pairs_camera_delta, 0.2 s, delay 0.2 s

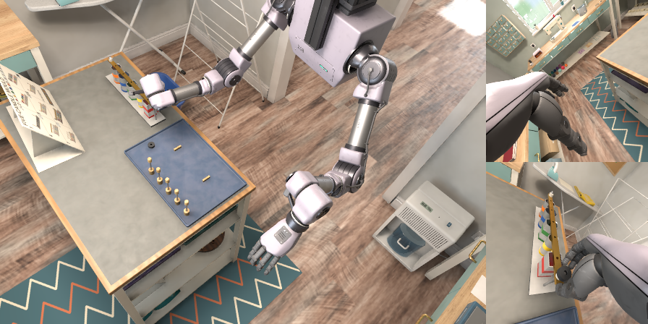R -387 -261 1554, -9 57 82, -17 -82 55, 38, tips 15 20 124, 23 74 125, 5 73 125, -11 40 66, -27 38 59. L 75 252 1055, -9 57 82, 80 -44 40, 96, tips 15 12 123, 26 -105 124, 5 -106 125, -16 -106 122, -40 -102 103. Base. Camera 1292, 9 -57 -82

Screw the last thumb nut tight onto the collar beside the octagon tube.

R: position x=+2 y=-8 z=-28 rotation rx=+0.9 ry=-6.0 rz=-8.6 grip=+2 thumb thumb_x=+0 thumb_y=-1 thumb_z=+0 index index_x=+0 index_y=+0 index_z=+0 middle middle_x=+0 middle_y=+1 middle_z=+0 ring ring_x=+0 ring_y=+0 ring_z=+0 little little_x=+0 little_y=+0 little_z=+0 | L: position x=+0 y=+0 z=+0
